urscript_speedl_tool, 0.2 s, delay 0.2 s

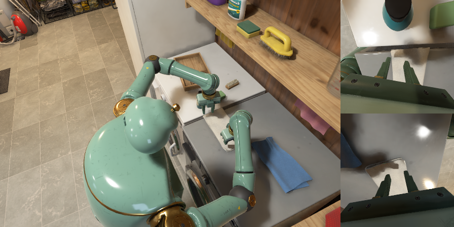R 193 915 571, -7 98 20, -94 0 -35, 36. L 110 916 764, 0 100 0, 99 0 12, 36. Base. Camera 1831, -8 77 64, 99 10 0

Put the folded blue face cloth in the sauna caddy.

speedl(in_tool([0.095, -0.123, -0.024, 0.21, 0.04, 1.05]), a=5) # right
rq_move(155) # right
speedl(in_tool([-0.060, 0.030, 0.000, -0.10, -0.07, -1.13]), a=5) # left
rq_move(155) # left
set_base([0.000, 0.000, 0.00])
